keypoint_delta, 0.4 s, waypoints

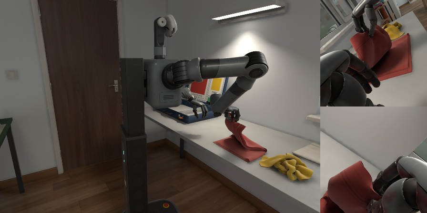R 465 395 1147, 27 95 17, 86 -32 40, 2, tips 16 42 121, 25 60 125, 6 61 125, -13 54 121. L 301 427 1323, 15 96 -25, -78 27 57, 30, tips 17 -24 124, 26 -70 125, 6 -70 125, -15 -70 121. Base. Camera 561, 0 26 97, 100 0 0

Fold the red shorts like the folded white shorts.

R451537471539485522529482517t504524488i498479491m500490495r500499500 L500500499497502504504499499t500500500i500500500m500500500r500500500 B500500500
